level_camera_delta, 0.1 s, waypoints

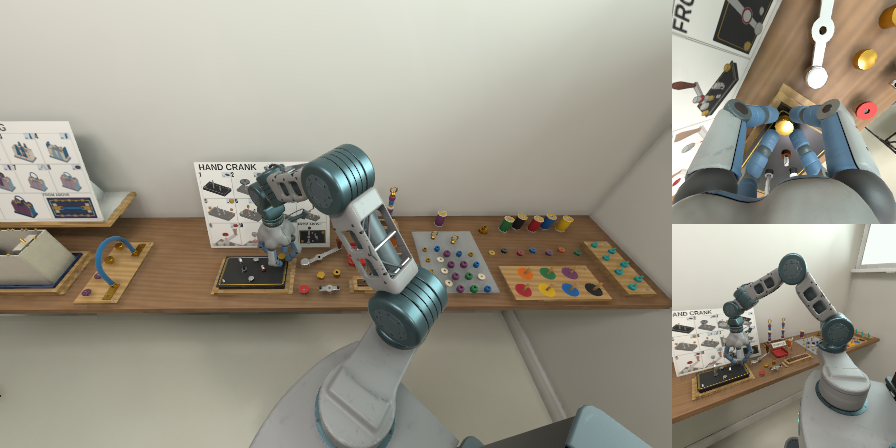R -175 685 540, 0 100 0, -20 0 -98, 28, tips 0 -23 157, 23 0 157, 0 24 157, -24 0 156. Base. Head -43 45. Camera 741, 0 71 71, 100 0 0

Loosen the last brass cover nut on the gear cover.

R500500500500500500509t500494500i506500500m500504500r496500501 B500500499 E502500
